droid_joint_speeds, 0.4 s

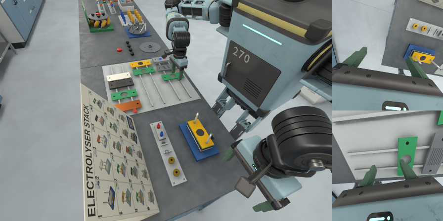R joints 80 70 -87 141 70 -84 73, 279 -271 71, 1 0 -100, -1 -100 0, 65. L joints 120 57 -102 99 99 -91 33, 474 336 227, 0 0 -100, -13 -99 0, 110. Torso joints 495. Base. Camera 713 333 619, -35 -54 -76, -88 48 6

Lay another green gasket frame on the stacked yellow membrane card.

[-0.19, 0.52, -0.05, 0.05, -0.13, 0.30, -0.09, 0.41, 0.00, 0.00, 0.00, -0.01, 0.00, 0.00, -0.01, 0.00, 0.000, 0.000, 0.000, 0.000]
